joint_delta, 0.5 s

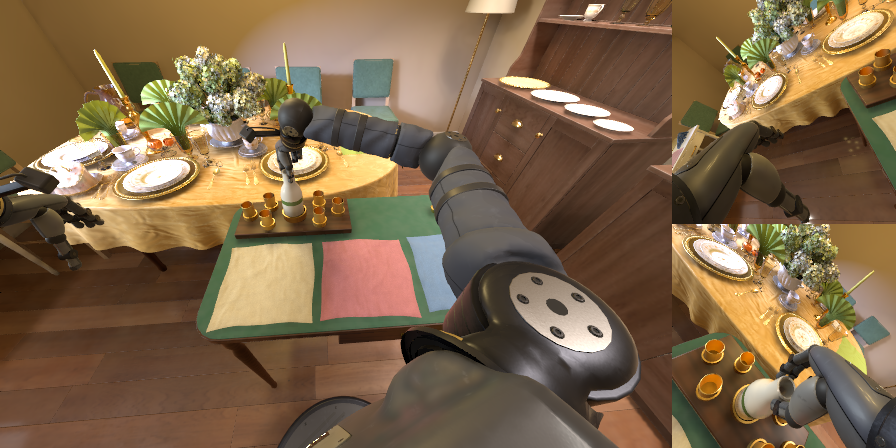R joints 88 49 -80 89 -121 76 -124, 656 -291 986, 1 2 -100, 97 -25 0, 26, tips 14 25 124, 23 66 125, 5 67 125, -10 43 56, -22 42 51. L joints -55 147 51 90 96 -43 41, 641 160 1023, 0 0 -100, -97 26 0, 96, tips 15 12 123, 21 -106 124, 4 -106 125, -13 -107 122, -28 -104 102. Torso joints 641. Base. Head -38 45. Camera 115 -50 1355, 56 -43 -71, -61 -79 0

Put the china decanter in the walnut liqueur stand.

R483503494505487485510485t504534487i498482494m500483493r500500500l501500501 L501499500501499500501500 B500500500
